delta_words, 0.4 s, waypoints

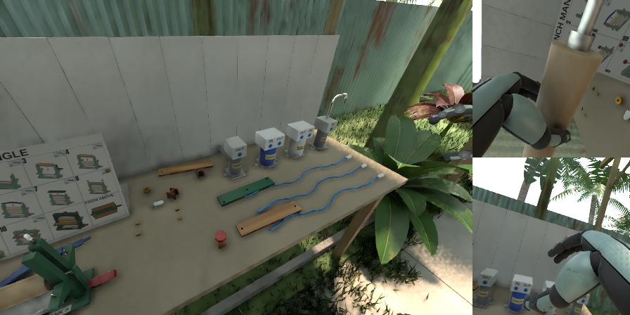R 395 164 300, -65 62 43, -4 -60 80, 62, tips 13 2 104, 17 77 106, 3 76 105. L -698 271 63, -51 86 -2, 43 24 -87, 37, tips 10 -15 104, 17 -62 105, 3 -66 105. Base. Camera 576, 0 58 81, 100 -1 0

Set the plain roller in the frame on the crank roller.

R right 2 down 1 away 1 close 1t500500500i500501500m500500500 L right 2 up 2 away 1 close 15t504461485i500523492m501515495 B542395499
